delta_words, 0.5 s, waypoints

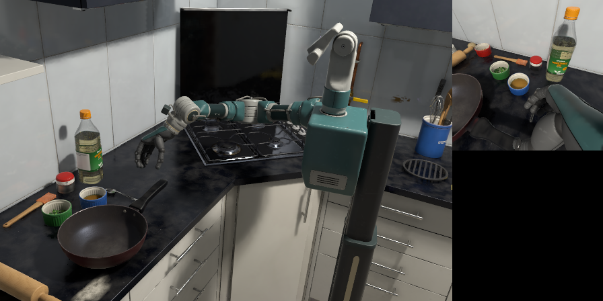R -219 696 1260, -7 82 -56, -92 16 36, 54, tips 15 13 124, 21 82 125, 4 81 125, -12 82 122, -27 84 109. Base. Camera 1751, 2 45 89, 100 -6 0

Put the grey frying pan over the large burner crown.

R away 1 tipaway 0 close 1t500500500i500500500m500501500r500500500l500500500 B495503551
